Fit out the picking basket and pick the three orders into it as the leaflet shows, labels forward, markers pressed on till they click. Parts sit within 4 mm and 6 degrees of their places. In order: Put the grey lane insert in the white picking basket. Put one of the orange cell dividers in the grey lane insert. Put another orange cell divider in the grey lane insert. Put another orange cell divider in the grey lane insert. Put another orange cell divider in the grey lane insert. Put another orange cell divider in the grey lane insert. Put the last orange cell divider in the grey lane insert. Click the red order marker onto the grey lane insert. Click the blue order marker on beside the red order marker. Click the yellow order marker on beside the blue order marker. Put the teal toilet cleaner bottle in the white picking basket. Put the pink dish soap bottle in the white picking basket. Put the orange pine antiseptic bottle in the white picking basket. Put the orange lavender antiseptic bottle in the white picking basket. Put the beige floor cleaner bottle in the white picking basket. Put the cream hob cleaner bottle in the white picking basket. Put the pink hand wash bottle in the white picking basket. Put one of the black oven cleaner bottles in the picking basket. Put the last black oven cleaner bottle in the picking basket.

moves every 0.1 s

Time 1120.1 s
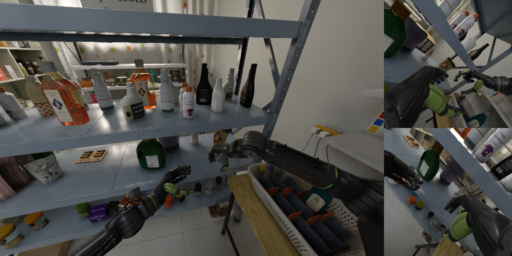C530 R530604349496600508448491585047t515516624i524578625m506578625r490541565l478539560e612576291 L501603330598502518518501402092t515507623i521398622m504402624r488405621l472405607e401617250 E493530

Lt499528485m500472488r500472489l498476483
Lt499518486i500484489r500475487l498478482
Lt500508492m500488492r500485491l499486487
Lr500491494
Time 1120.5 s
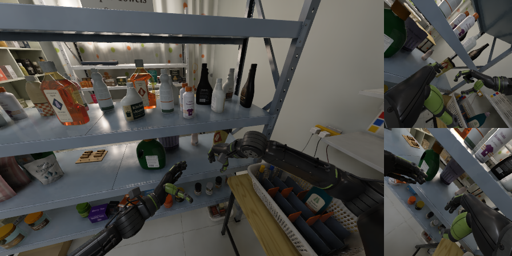C530 R530604349496600508448491585047t515516624i524578625m506578625r490541565l478539560e612576291 L501603330598502518518501402096t514536607i521372608m504374611r488373607l471381590e401617250 E493530

Ll499496495
L494496499500498500500t500498501i500500501m500501501r500500501
L482490500500495500500t500495503i500502502m500503502r500502501
L470484501500491500500t500498501i500501501m501500500
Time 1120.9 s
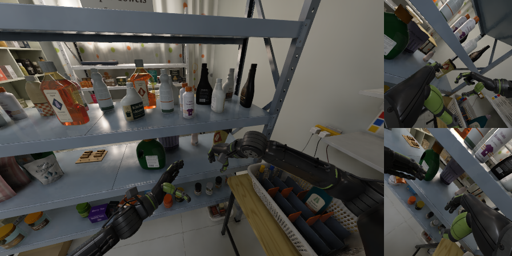C530 R530604349496600508448491585047t515516624i524578625m506578625r490541565l478539560e611576291 L497602330598502522522501402096t515534608i521371608m504372610r488370606l470379588e400617248 E493530

L461479502500488499500t500501500i500501501m500499500l499497497
L456476502501486499500t500502499m500499500
L455476503501486500500e485492483
L455476503500486500500e484488486
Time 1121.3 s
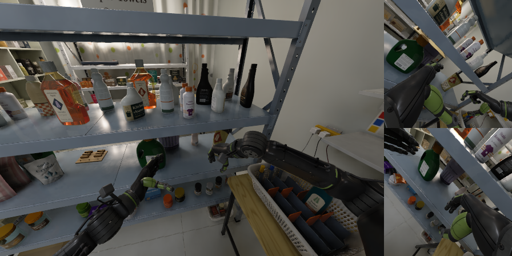C530 R530604349496600508448491585047t515516624i524578625m506578625r490541565l478539560e612576292 L479592333591502540540501409096t515535608i521372609m504371610r488371606l470377586e394615240 E493530

L455475503500486499500l500499499e486489487
R500499499 L456476503501486499500e487490488
L456476503501486499500
L456476503500486499500
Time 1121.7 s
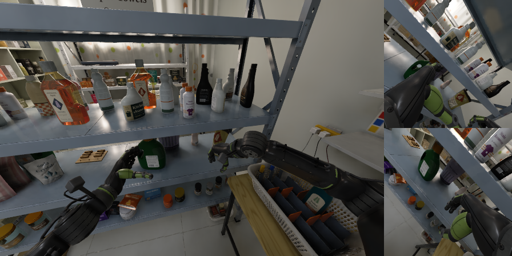C530 R530604349496600508448491585047t515516624i524578625m506578625r490541565l478539560e612576292 L459582335581501559559501419096t515535608i521372609m504371610r488371606l470376585e387609234 E493530

L456475504500486500500
L456476504500486500500e488484495
L457476503501486499500e489484496
L457476503501485499500e490485497
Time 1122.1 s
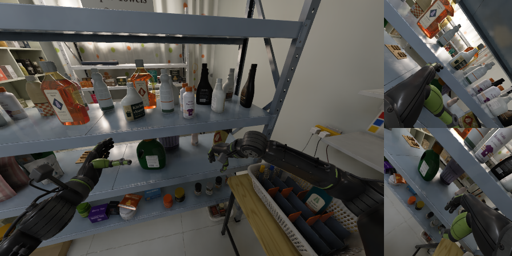C530 R530604349496600508448491585047t515516624i524578625m506578625r490541565l478539560e612576292 L439572337567501575575501433096t515535608i521372609m504371610r488371606l470376585e382602231 E493530

L456476504500485500500
L456475504500486500500
L457475504501486500500
L458475504501486500500e493487504
